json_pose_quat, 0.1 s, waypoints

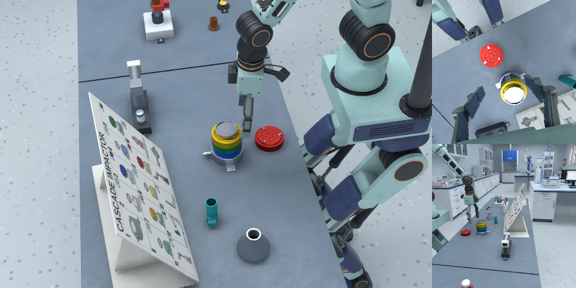R 351 67 924, 8 -1 -100, 13 99 0, 104. Base. Camera 552 1170 2068, -7 -66 -74, -99 15 -3
{"arm": {"position": [0.351, 0.067, 0.924], "rotation": [0.039, 0.064, 0.997, -0.005], "gripper": 0.104}, "base": [0.000, 0.000, 0.000]}

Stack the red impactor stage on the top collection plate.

{"arm": {"position": [0.319, 0.060, 0.908], "rotation": [-0.022, 0.116, 0.993, -0.001]}}
